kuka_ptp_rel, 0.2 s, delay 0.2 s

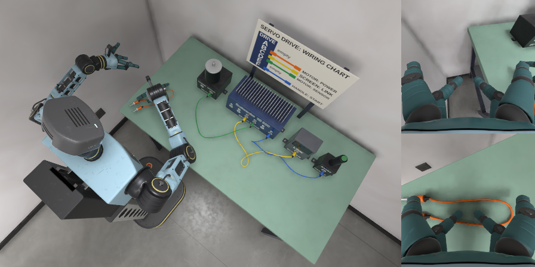R joints 41 -6 -60 84 34 -80 89, 436 177 34, 18 43 -88, 92 -39 0, 112, tips 19 -86 120, 19 86 120, -19 18 131, -19 -18 131. L joints -28 41 31 131 55 -53 87, 473 368 144, 83 -17 -53, -20 -98 0, 112, tips 19 86 120, 19 -86 120, -19 -18 131, -19 18 131. Torso joints 725. Base. Camera 128 -391 1187, 24 20 -95, 63 -78 0

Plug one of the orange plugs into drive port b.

R: PTP_REL {A1 -0.22, A2 -0.01, A3 -0.15, A4 -0.42, A5 -0.15, A6 0.52, A7 -0.16}
